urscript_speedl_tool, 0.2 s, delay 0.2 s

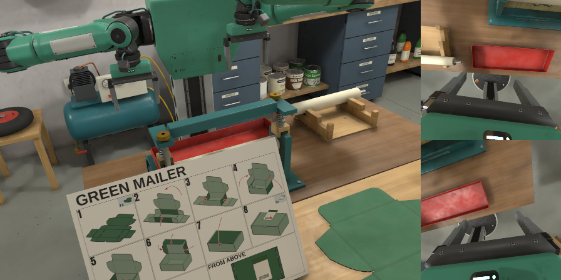R -251 417 950, 0 100 0, -96 0 -27, 110. L 88 351 1050, 0 100 0, -96 0 -27, 110. Base. Camera 1420, -4 51 86, 100 8 0

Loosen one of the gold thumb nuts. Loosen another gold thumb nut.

speedl(in_tool([0.000, 0.000, 0.000, 0.00, 0.00, 0.00]), a=5) # right
rq_move(0) # right
speedl(in_tool([0.000, 0.000, 0.000, 0.00, 0.00, 0.00]), a=5) # left
rq_move(0) # left
set_base([0.010, -0.186, 0.18])
